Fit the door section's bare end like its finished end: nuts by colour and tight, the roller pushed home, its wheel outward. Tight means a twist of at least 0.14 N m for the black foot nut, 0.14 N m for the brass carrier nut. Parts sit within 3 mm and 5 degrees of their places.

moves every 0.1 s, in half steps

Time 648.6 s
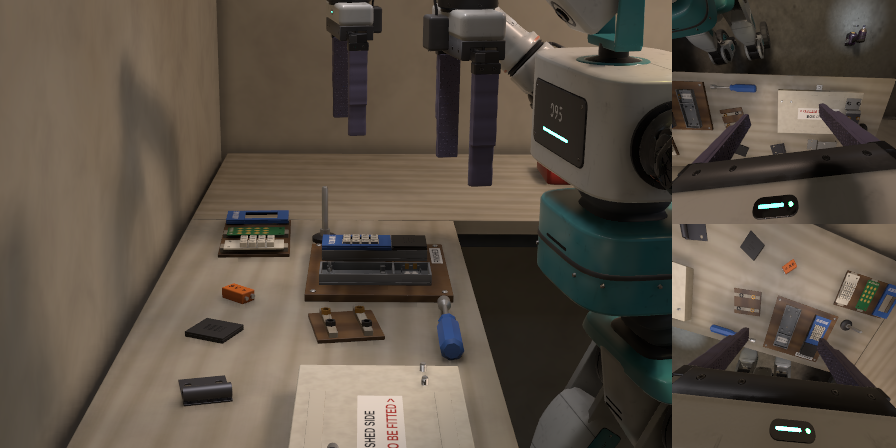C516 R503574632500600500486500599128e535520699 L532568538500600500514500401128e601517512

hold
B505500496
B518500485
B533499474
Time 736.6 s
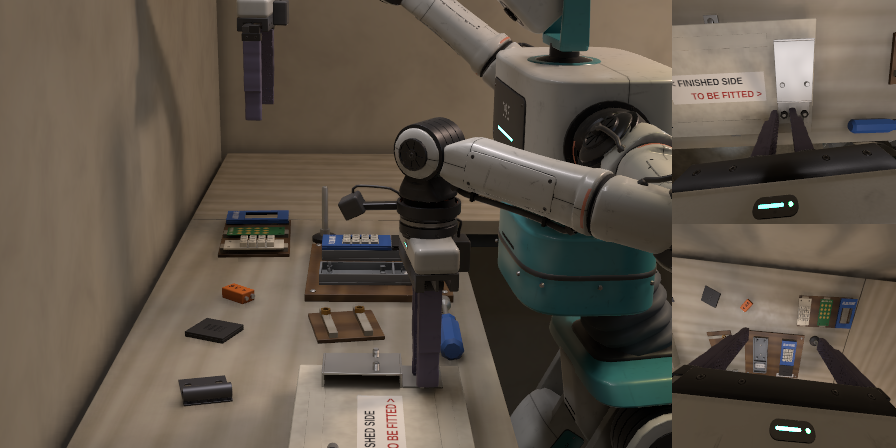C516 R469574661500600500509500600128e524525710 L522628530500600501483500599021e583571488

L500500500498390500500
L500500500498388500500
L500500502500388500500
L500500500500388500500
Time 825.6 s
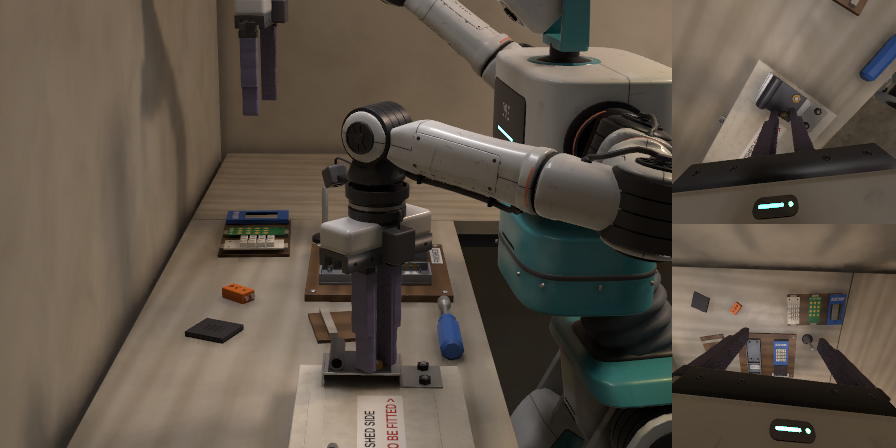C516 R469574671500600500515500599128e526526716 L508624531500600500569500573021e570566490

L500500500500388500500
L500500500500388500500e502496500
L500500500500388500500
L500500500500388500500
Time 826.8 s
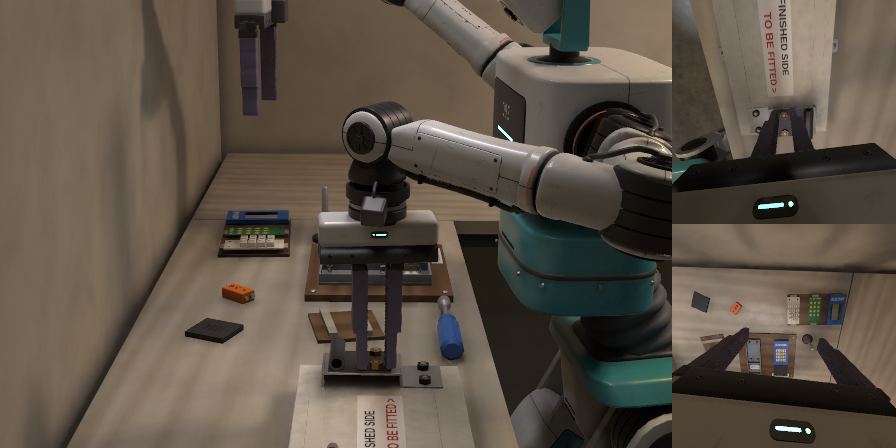C516 R469574671500600500515500599128e526526716 L508624531500600500401500488021e570566490

L500500500500464500500
hold
hold
L500500500500500500479
hold
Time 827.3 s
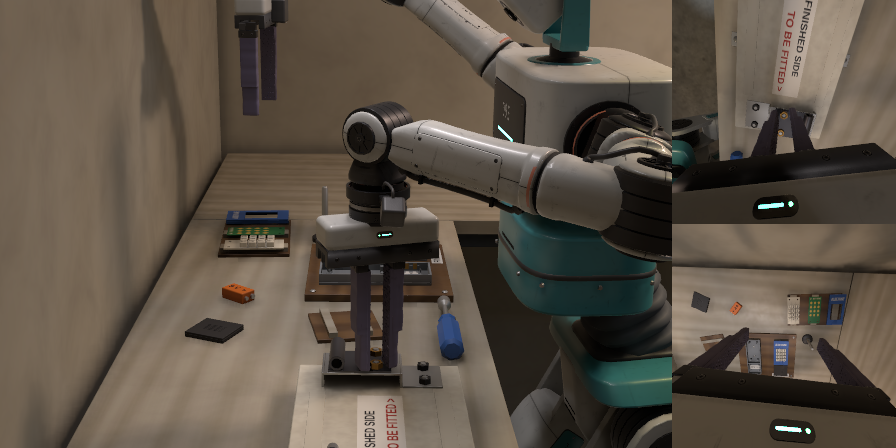C516 R469574671500600500515500599128e526526716 L508624531500600500404500472021e570566490

hold
hold
hold
hold
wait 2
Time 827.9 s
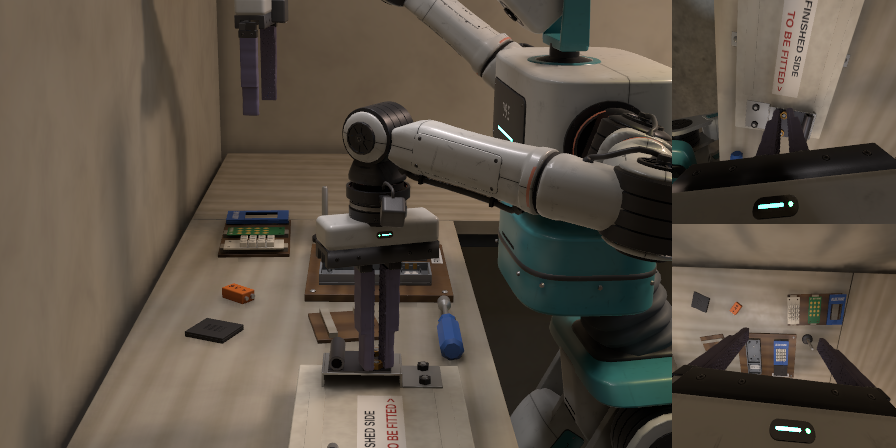C516 R469574671500600500515500599128e526526716 L508624531500600500404500472012e570566490

L500500500500546500500
L500500500500594500500e502496500
L500500500500610500500
L500500500500610500500
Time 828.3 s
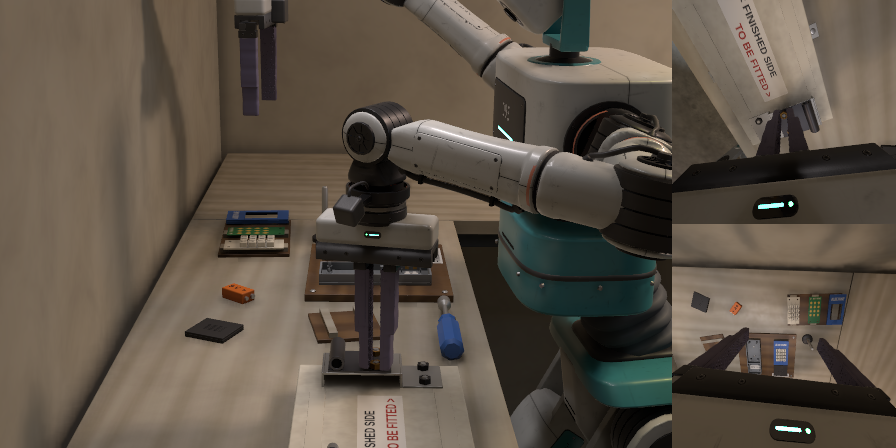C516 R469574671500600500515500599128e526526716 L508624531500600500407500536012e570566490

L500500500500612500500
L500500500500612500500
L500500500500612500500
L500500500500612500500e502494500
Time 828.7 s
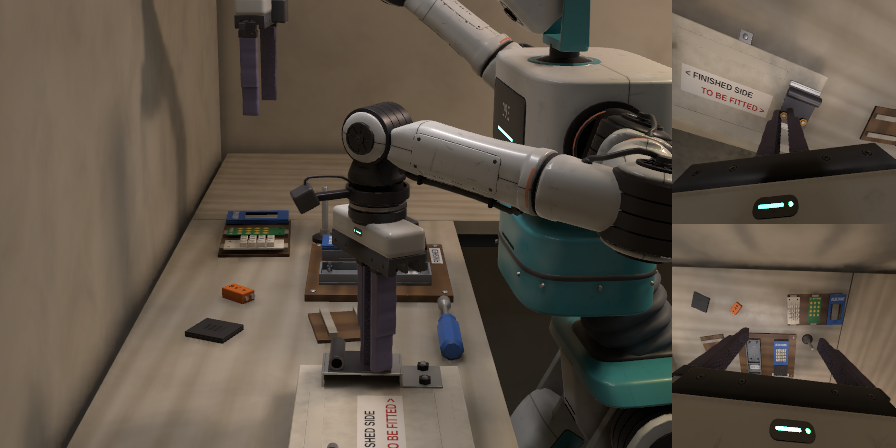C516 R469574671500600500515500599128e526526716 L508624531500600500464500593012e570566490

L500500500500612500500
L500500500500612500500
L500500500500612500500
L500500500500612500500
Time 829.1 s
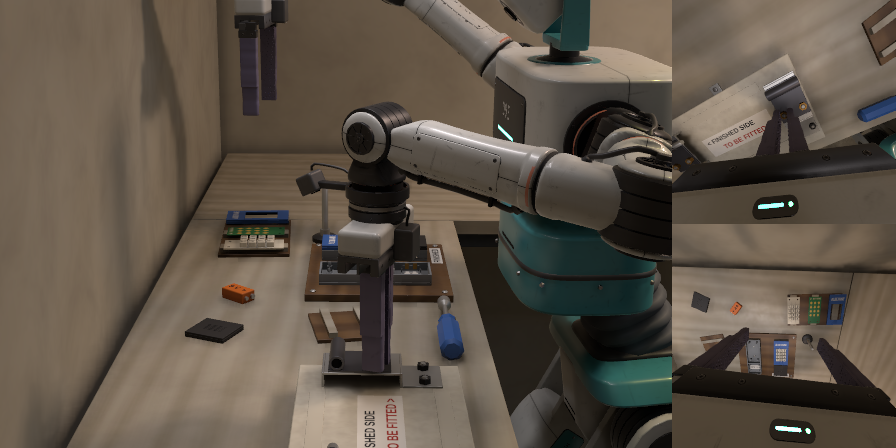C516 R469574671500600500515500599128e526526716 L508624531500600500546500589012e570566490

L500500500500612500500
L500500500500612500500
L500500500502610500500
L500500500502610500500e502492502
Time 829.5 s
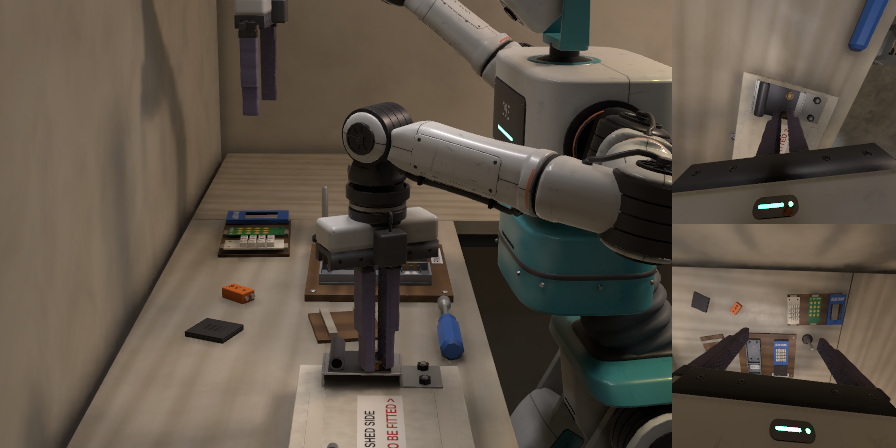C516 R469574671500600500515500599128e526526716 L508624531500600500596500526012e570567490

L500500500500612500500
L500500500500608500500
L500500500500590500500
L500500500500570500500
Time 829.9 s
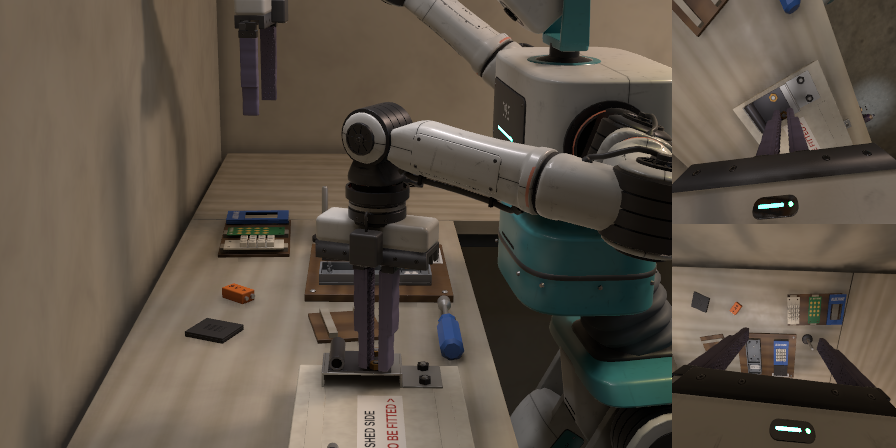C516 R469574671500600500515500599128e526526716 L508624531500600500589500455012e570566490

L500500500500558500500
L500500500500554500500
L500500500500544500500
L500500500500534500500
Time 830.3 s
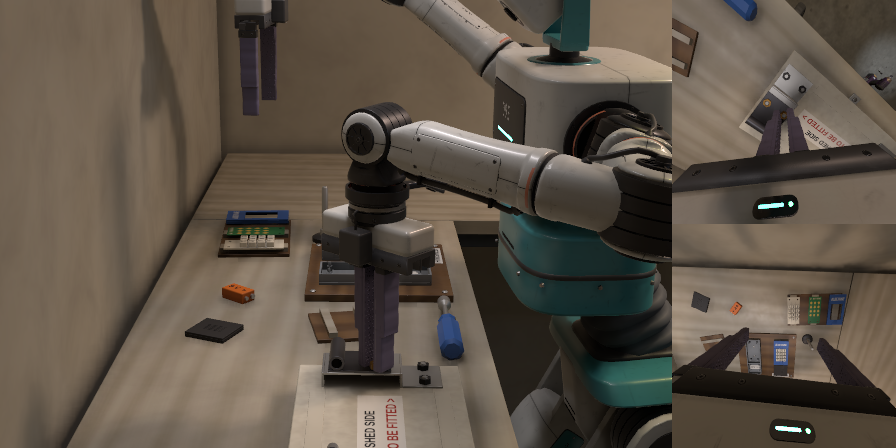C516 R469574671500600500515500599128e526526716 L508624531500600500568500427012e570566490

L500500500500530500500
L500500500500530500500
L500500500500532500500
L500500500500532500500
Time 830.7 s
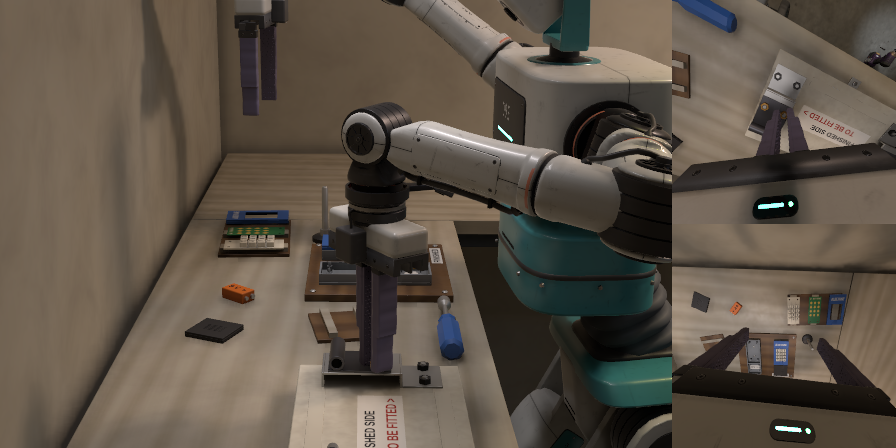C516 R469574671500600500515500599128e526526716 L508624531500600500550500414012e570567490

L500500500500530500500
L500500500500530500500
L500500500500530500500
L500500500500528500500
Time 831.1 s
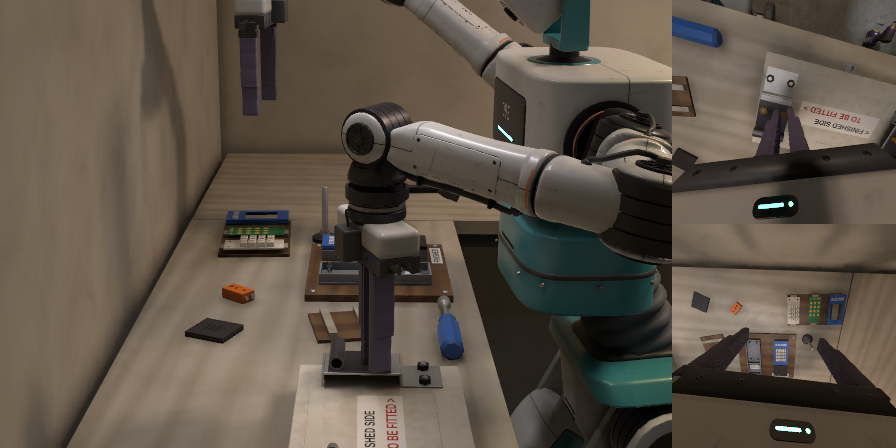C516 R469574671500600500515500599128e526526716 L508624531500600500531500405013e570567490

L500500500500518500500
L500500500500508500500
hold
hold
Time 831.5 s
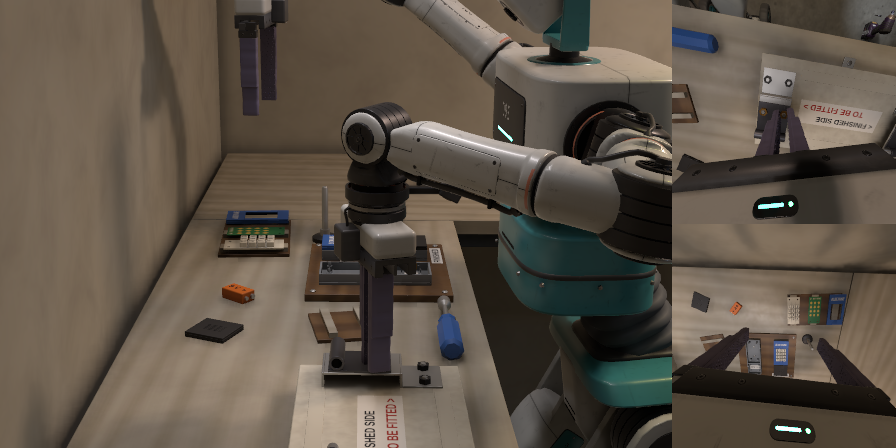C516 R469574671500600500515500599128e526526716 L508624531500600500527500404013e570567490

R501498518500504500500 L500500500500502500510
R504498542500510500500 L500496500
R508498571500518500500 L500480502
R511496593500524500500 L499462510502500500513
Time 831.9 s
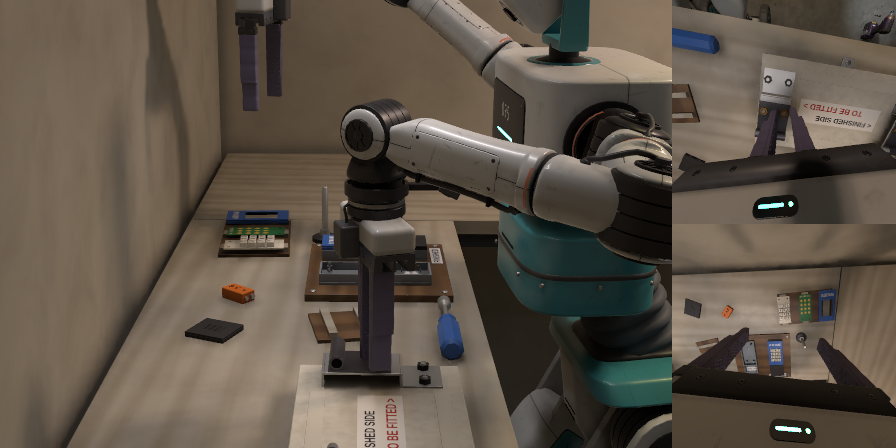C516 R470574682500600500525500597128e528527722 L508621531500600500526500404026e570567490

R514492611500528500500e541506558 L498456544508490500500e478478509
R514494619500530500500e543510558 L494470582514480499505
R514494621500530500500e541514554 L488484612520472497500
R514496621502530500500e538516548 L487496626522468495505
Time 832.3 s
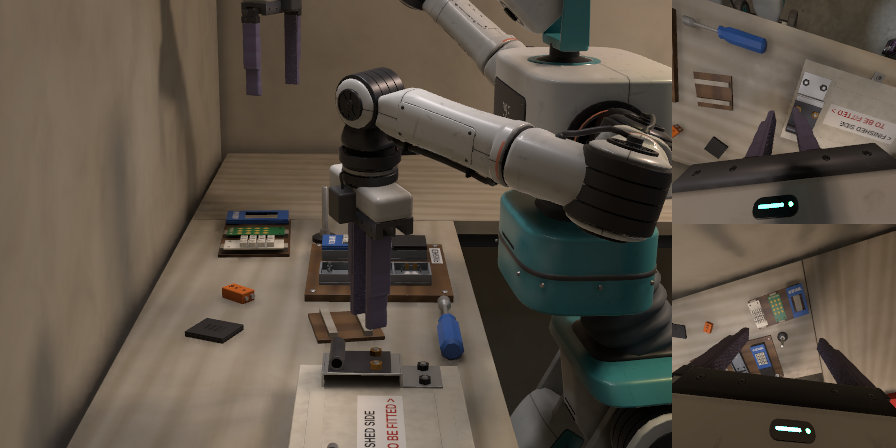C516 R473572708500600499546501589128e537530735 L506616550500599512542511410036e563562492

R514494619502530500500e534516540 L489500632524468493500
R514494619502530500500e530516534 L489500632526468491504
R514496621500530500500e525516529 L487500632526466491500
R514494619500530500500e519514523 L487498634525466489505
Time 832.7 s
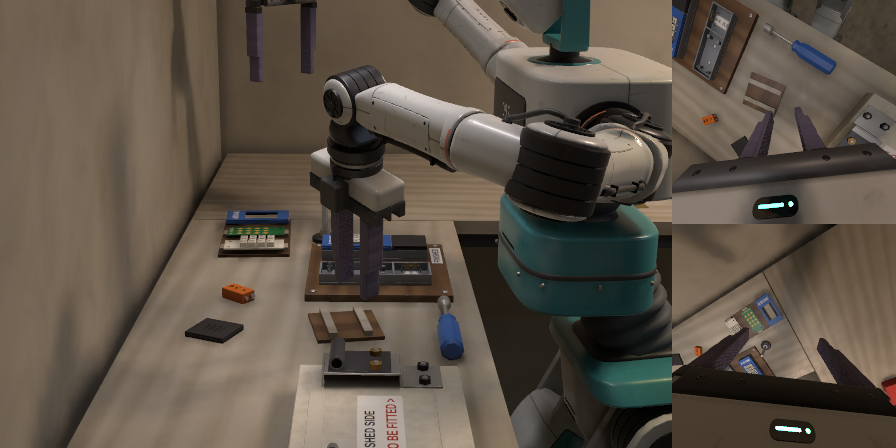C516 R476571734500600499565501576128e544533743 L504615578501596529563522426045e549559498

R512496609502526500500e513510515 L487498634525468489500
R509500593502522500500e508506508 L487500634527470487505
R507512560502516500500 L487498632527470485500
R502522530502508500500 L485498631525470485504
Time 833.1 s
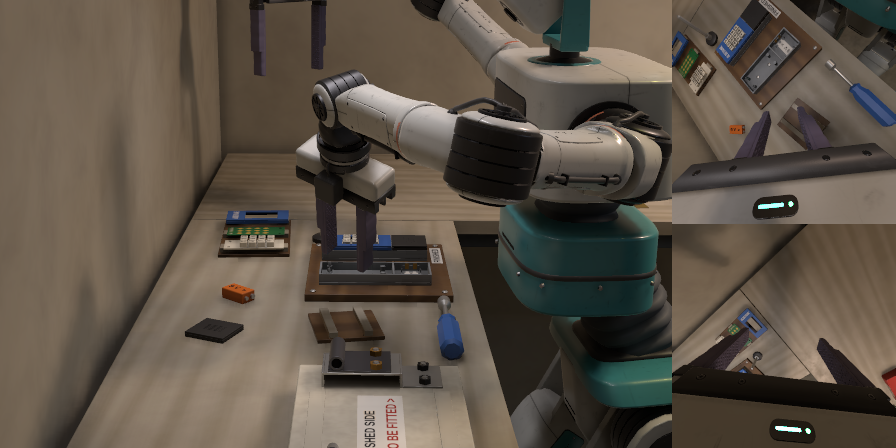C516 R478573751499600499575501566128e547536746 L501615607503589546581525446054e536558508

R499518512 L485498631525470483500
L485496631525470483505e445506561
L485496631525472481500e449504563
L487496632525472481505
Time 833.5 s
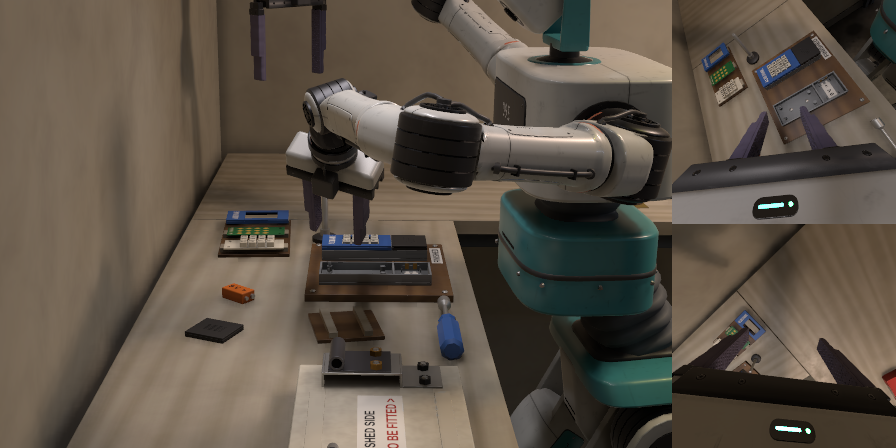C516 R478574752500600500575500566128e547537747 L499614635504579561593520469064e523559522

L487496632525472479500
L485498629525474477504
L485500627525476477500
L488506622523480479500e468524582
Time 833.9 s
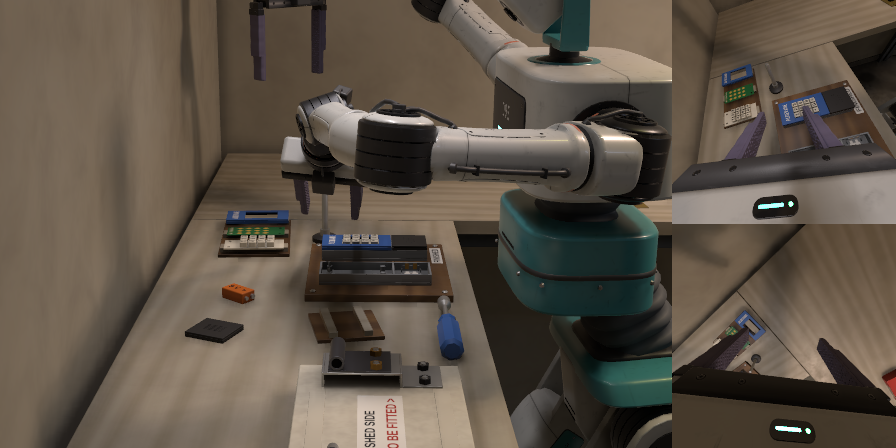C516 R478574752500600500575500566128e547537747 L496614663504567574599506488068e513563539

L490520606517484485500
L492534586511488491500
L495538560508494494500
L496532534
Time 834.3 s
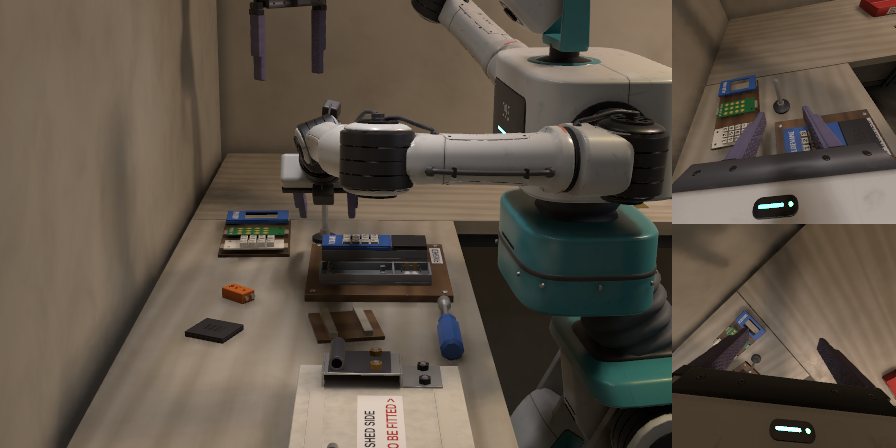C516 R478574752500600500575500566128e547537746 L495621680504562579600499495068e509568553

L497518514
hold
hold
hold
L497514516500498500500
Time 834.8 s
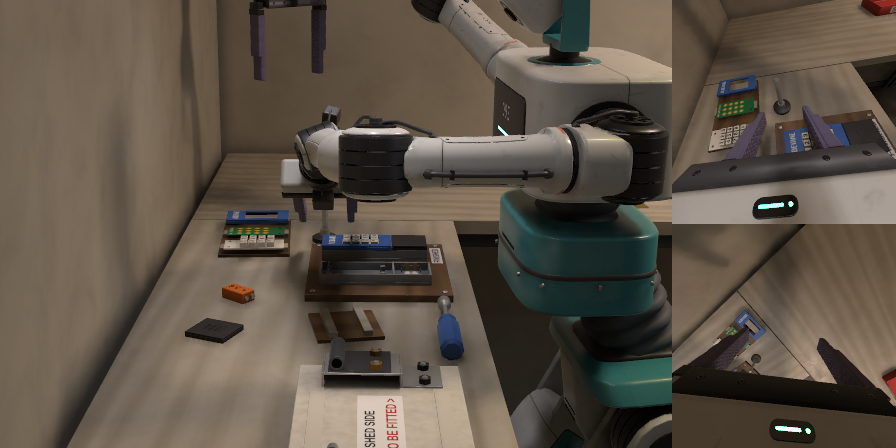C516 R478574752500600500575500566128e547537746 L495622681504561579600500495068e509570555

L494528532
L494536542
L494538546500498502500
L499540548
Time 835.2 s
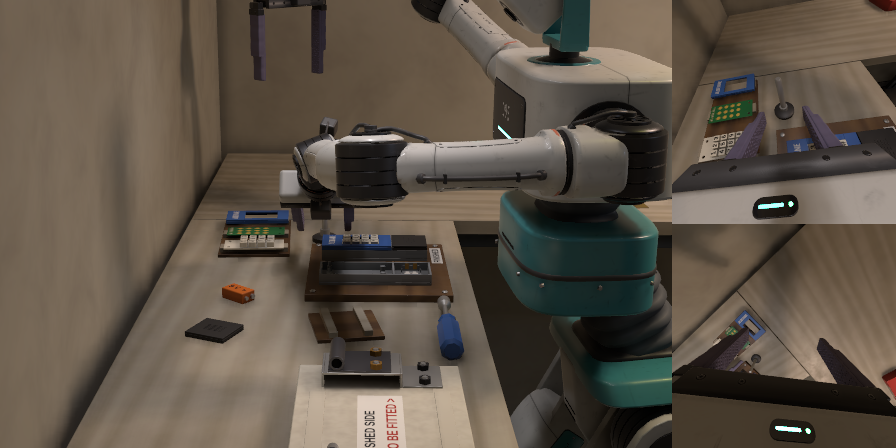C516 R478574752500600500575500566128e547537747 L494629689503561579600500496068e508574564

L502536546
L500528534
L499516522
L499508510
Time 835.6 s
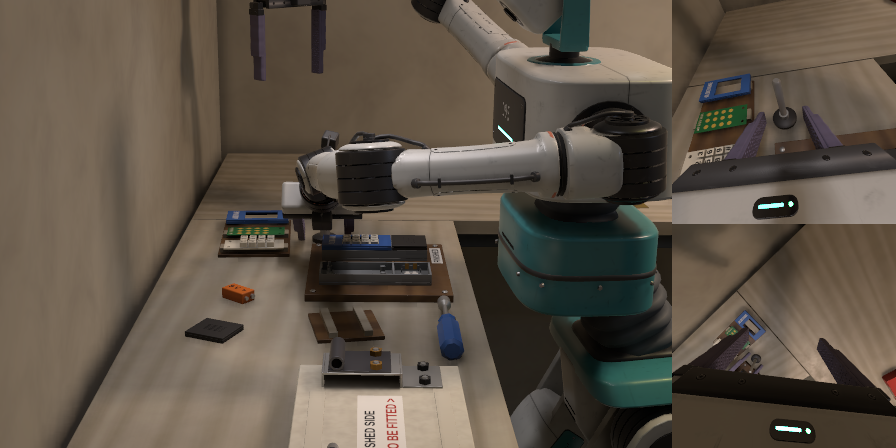C516 R478574752500600500575500566128e547537746 L494635697502561579600500497068e509578572

L500502504
hold
L500500500500500500460
L500500500500500500460
L500500500500500500460
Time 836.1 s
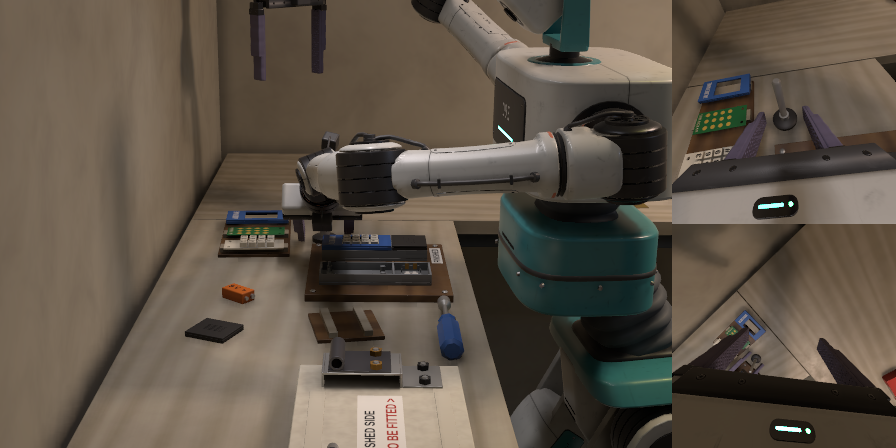C516 R478574752500600500575500566128e547537746 L494636697502561579600501497068e509578572

hold
L500500500500500500460
L500500500500500500460
L500500500500500500490
L500500500500500500490
L500500500500500500490
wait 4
R502494500 L500478500
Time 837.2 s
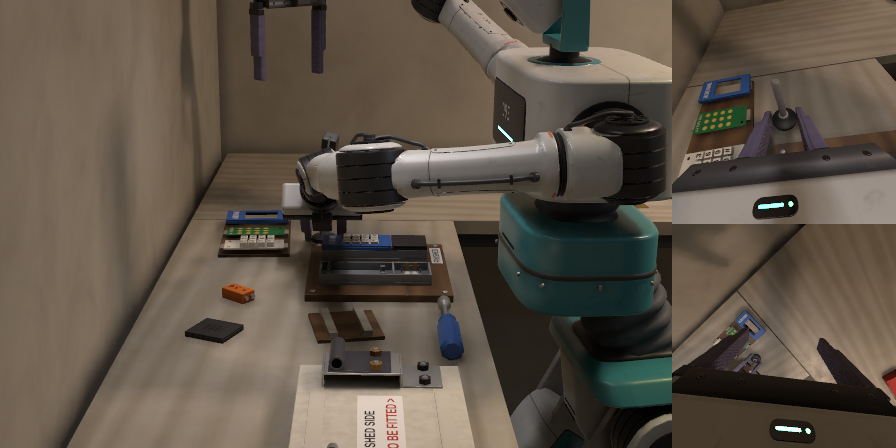C516 R478574752500600500575500566128e547537746 L494636697502561579600501497044e509578572

R502490500500500498500 L500452500
R500496498 L500420496498498496500
R500508498 L501404482499494490500
L501412446496478470500
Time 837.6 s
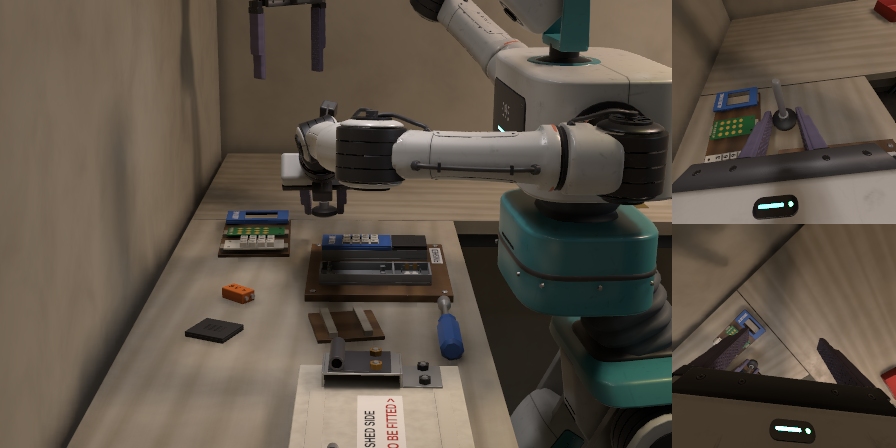C516 R478574751500600500575500566128e546536746 L494620696502562578600497499044e508569570

L503438410493462448500
L504470388491452433500
L504492378490446429500e519466397
L506502376488444427500e527468399
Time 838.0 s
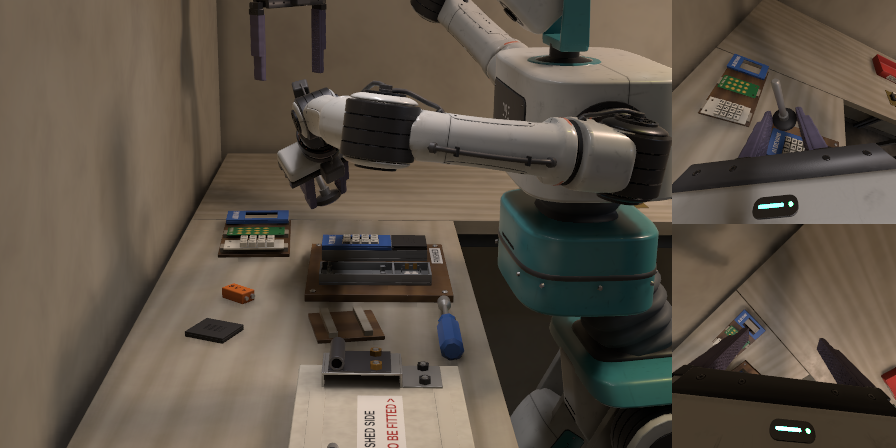C516 R478574751500600500575500566128e547537746 L495612673504565576584456533044e511559550

L506502376488444427500e533472406
R500500500 L505504374488444429500
L505502374486442431500
L507504374484442431500
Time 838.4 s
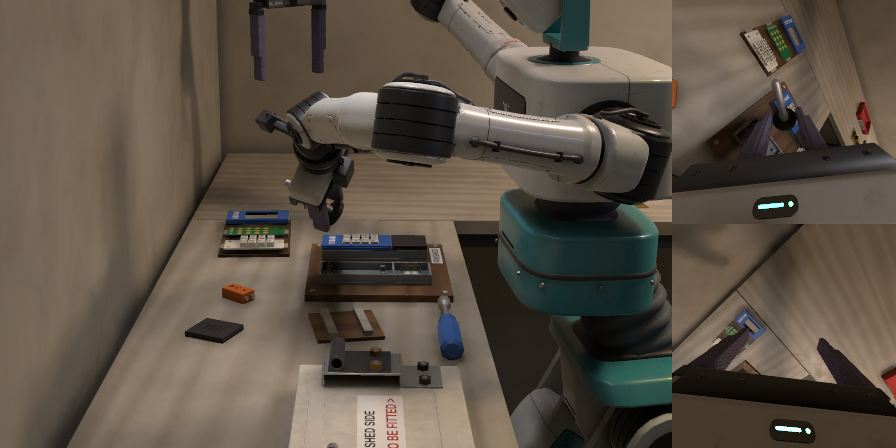C516 R478574751500600500575500566128e547537746 L496612647508568572531429564044e520553529

L506504376484442431500
L504502376483440433500
L505502374481438433500
R500500500 L505502374481438435500
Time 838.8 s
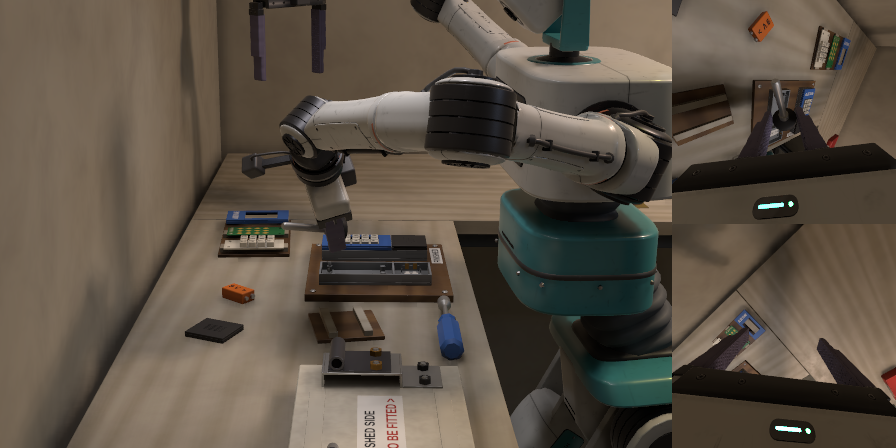C516 R478574751500600500575500566128e547537746 L497612620511572568465438570044e532550513

L505504374481438435500e563484451
L505504374481438435500
L505502374479438437500e556502459
L505502374477436439500e552518461
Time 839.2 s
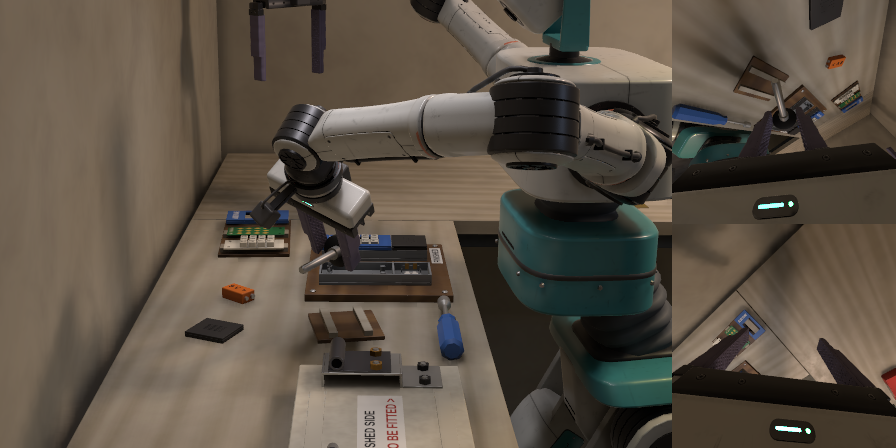C516 R478574751500600500575500566128e547537746 L498612593515575565415476547044e546549503

L504508378477436441500e548526464
L504528394481446449500e536532472
L502548416484458459500e521532481
L501554450489474475500
